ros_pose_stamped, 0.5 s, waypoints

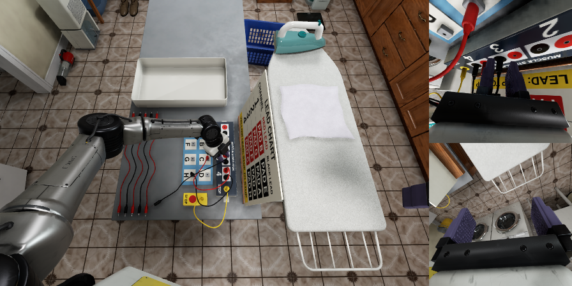R 355 -376 477, 0 0 -100, 0 -100 0, 94. L 453 55 76, -21 -41 -89, 89 -46 0, 21. Head 17 69. Camera 213 16 850, 34 11 -93, 30 -96 0
right_pose: {position: {x: 0.3549, y: -0.3760, z: 0.4769}, orientation: {x: -1.000, y: -0.001, z: 0.000, w: 0.000}}
right_gripper: {position: 0.0940}
left_pose: {position: {x: 0.4533, y: 0.0547, z: 0.0760}, orientation: {x: 0.829, y: 0.507, z: -0.202, w: 0.124}}
left_gripper: {position: 0.0214}
head: {pan: 0.301, tilt: 1.201}

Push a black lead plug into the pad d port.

right_pose: {position: {x: 0.3552, y: -0.3755, z: 0.4768}, orientation: {x: -1.000, y: -0.001, z: 0.000, w: 0.000}}
left_pose: {position: {x: 0.4519, y: 0.1036, z: 0.1686}, orientation: {x: 0.775, y: 0.596, z: -0.209, w: -0.001}}
head: {pan: 0.303, tilt: 1.201}
